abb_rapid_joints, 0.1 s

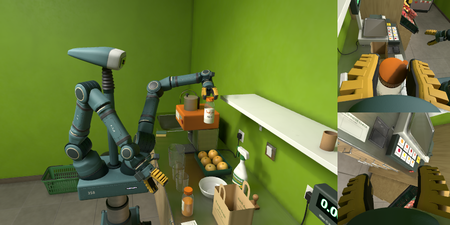R joints -66 35 -25 121 -24 -10 116, 440 210 1198, 49 58 -65, 50 42 76, 62. L joints 4 -46 -51 86 16 88 103, 67 563 1478, 89 -18 -42, -20 -98 -1, 39. Torso joints 224. Camera 1217 90 1808, -92 19 -33, 19 98 1
T_ROB_R: MoveAbsJ [-66.4,34.7,-24.6,121.4,-24.5,-9.8,116.4], vmax, fine, tool0;
T_ROB_R: g_MoveTo 62.5;
T_ROB_L: MoveAbsJ [4.2,-46.2,-51.0,85.8,16.1,88.0,103.2], vmax, fine, tool0;
T_ROB_L: g_MoveTo 39.0;
Set_torso [224.3];

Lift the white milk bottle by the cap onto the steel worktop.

T_ROB_R: MoveAbsJ [-66.4,34.7,-24.5,121.4,-24.5,-9.9,116.4], vmax, fine, tool0;
T_ROB_R: g_MoveTo 61.3;
T_ROB_L: MoveAbsJ [2.4,-48.6,-53.3,96.3,14.2,84.9,96.6], vmax, fine, tool0;
T_ROB_L: g_MoveTo 29.4;
